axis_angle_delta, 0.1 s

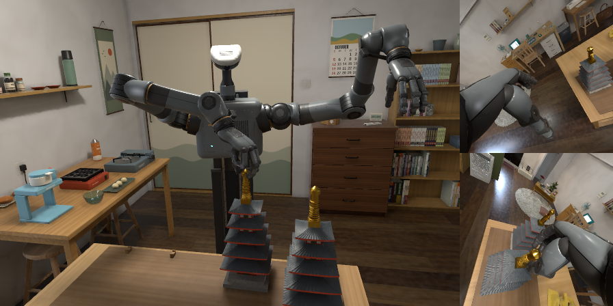R 528 56 373, 0 1 -100, 64 77 0, 31, tips 17 23 123, 26 71 124, 6 70 125, -13 40 67. L 497 504 546, 0 -1 -100, -100 0 0, 96, tips 17 13 122, 29 -106 123, 6 -107 125, -18 -107 121. Base. Camera 1400 44 681, -96 -3 -28, -2 100 -4

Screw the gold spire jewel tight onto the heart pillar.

right position: 0.1 0.0 0.0; rotation: 0.04 0.00 1.00 12.5; gripper: 2.1; thumb: 0.0 0.5 -0.1; index: 0.0 -0.2 0.0; middle: 0.0 -0.2 -0.1; ring: 0.0 0.0 0.0
left position: 0.0 0.1 0.0
